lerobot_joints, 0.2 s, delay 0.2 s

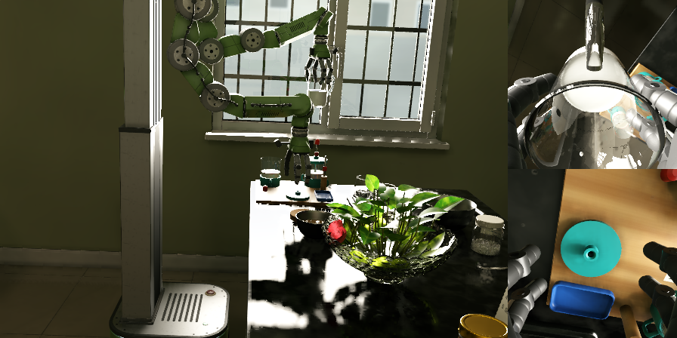R joints -11 -10 37 64 144 111 50, 459 -123 851, -1 0 -100, -26 97 0, 95, tips 19 -56 146, 18 55 147, -18 55 147, -18 -56 146. L joints 11 10 84 21 115 154 -136, 562 293 1161, 0 0 -100, 50 -87 0, 65, tips 20 42 146, 18 -39 146, -18 -40 146, -18 43 146. Torso joints 848. Base. Camera 283 -2035 1354, 1 97 -24, 100 0 4
{"right_j1.pos": -11.0, "right_j2.pos": -10.1, "right_j3.pos": 36.8, "right_j4.pos": 64.4, "right_j5.pos": 144.0, "right_j6.pos": 111.2, "right_j7.pos": 49.8, "right_grip.pos": 75, "right_thumb_x.pos": 18.7, "right_thumb_y.pos": -55.9, "right_thumb_z.pos": 146.5, "right_index_x.pos": 18.4, "right_index_y.pos": 55.3, "right_index_z.pos": 146.6, "right_middle_x.pos": -18.4, "right_middle_y.pos": 55.4, "right_middle_z.pos": 146.7, "right_ring_x.pos": -18.4, "right_ring_y.pos": -55.6, "right_ring_z.pos": 146.5, "left_j1.pos": 11.3, "left_j2.pos": 10.3, "left_j3.pos": 84.2, "left_j4.pos": 20.8, "left_j5.pos": 115.3, "left_j6.pos": 153.5, "left_j7.pos": -136.1, "left_grip.pos": 51, "left_thumb_x.pos": 19.8, "left_thumb_y.pos": 41.7, "left_thumb_z.pos": 146.3, "left_index_x.pos": 18.4, "left_index_y.pos": -39.2, "left_index_z.pos": 146.3, "left_middle_x.pos": -18.4, "left_middle_y.pos": -40.1, "left_middle_z.pos": 146.2, "left_ring_x.pos": -18.4, "left_ring_y.pos": 42.6, "left_ring_z.pos": 146.3, "t1.pos": 847.5, "forward.pos": 0.0, "left.pos": 0.0, "turn_left.pos": 0.0}

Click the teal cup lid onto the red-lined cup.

{"right_j1.pos": -11.0, "right_j2.pos": -10.3, "right_j3.pos": 36.5, "right_j4.pos": 64.7, "right_j5.pos": 144.2, "right_j6.pos": 110.2, "right_j7.pos": 50.5, "right_grip.pos": 75, "right_thumb_x.pos": 18.7, "right_thumb_y.pos": -56.0, "right_thumb_z.pos": 146.4, "right_index_x.pos": 18.4, "right_index_y.pos": 56.0, "right_index_z.pos": 146.5, "right_middle_x.pos": -18.4, "right_middle_y.pos": 56.1, "right_middle_z.pos": 146.5, "right_ring_x.pos": -18.4, "right_ring_y.pos": -55.7, "right_ring_z.pos": 146.4, "left_j1.pos": 11.2, "left_j2.pos": 10.3, "left_j3.pos": 84.6, "left_j4.pos": 20.5, "left_j5.pos": 115.1, "left_j6.pos": 153.8, "left_j7.pos": -136.3, "left_grip.pos": 40, "left_thumb_x.pos": 18.7, "left_thumb_y.pos": 10.0, "left_thumb_z.pos": 138.2, "left_index_x.pos": 18.4, "left_index_y.pos": 7.6, "left_index_z.pos": 129.3, "left_middle_x.pos": -18.4, "left_middle_y.pos": 6.7, "left_middle_z.pos": 129.2, "left_ring_x.pos": -18.4, "left_ring_y.pos": -6.3, "left_ring_z.pos": 130.2, "t1.pos": 847.7, "forward.pos": 0.0, "left.pos": 0.0, "turn_left.pos": 0.0}
